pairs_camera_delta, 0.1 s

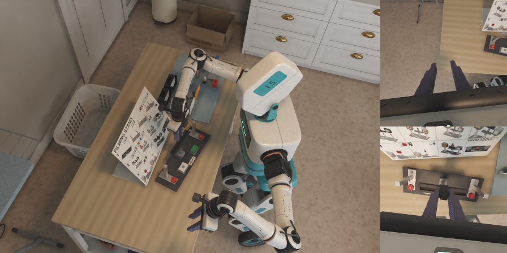R -58 48 1882, -2 56 83, 48 -72 50, 23. L 7 368 1440, -45 47 76, 11 -82 56, 39. Base. Camera 1780, 2 -56 -83

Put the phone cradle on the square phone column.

R: position x=+0 y=+3 z=+3 rotation rx=+0.0 ry=-0.2 rz=-0.4 grip=-22 | L: position x=+0 y=+0 z=+0 | base forward=+0 left=+0 turn_left=+0.0
